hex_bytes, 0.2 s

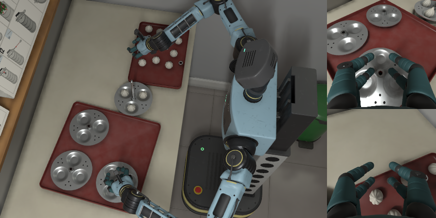R -97 1570 1086, -58 74 34, 51 0 86, 29, tips 19 -23 131, 19 23 131, -19 23 131, -19 -23 131. L -155 1573 460, -39 67 63, 85 0 53, 29, tips 19 22 131, 19 -23 131, -19 -23 131, -19 23 131. Base. Camera 2390, 2 90 44, 100 -3 0

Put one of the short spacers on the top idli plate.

7F68708127A282D865BCC800800800800800800800800800800800800800800800800800800BE6800800800800800800800800800800800800800800800
